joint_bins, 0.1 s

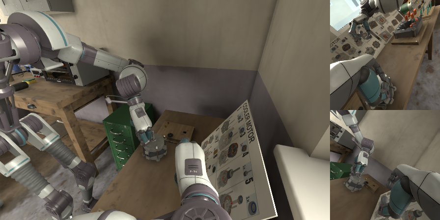R joints 77 30 -42 72 119 -80 -76, 771 -63 169, -9 56 -82, -14 81 57, 19, tips 24 31 133, 25 86 135, 8 54 93. L joints 69 52 -63 130 43 -69 33, 557 88 81, -2 3 -100, -78 62 4, 0, tips 24 -44 134, 28 -68 135, 9 -55 81. Torso joints 457. Base. Camera 811 -359 535, -27 82 -51, 96 28 -4

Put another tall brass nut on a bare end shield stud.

128 128 128 128 128 128 128 41 128 128 128 128 128 128 128 128 128 134 129 125 121 155 136 87 0 128 127 127 128 129 128 128 128 127 128 128 128 128
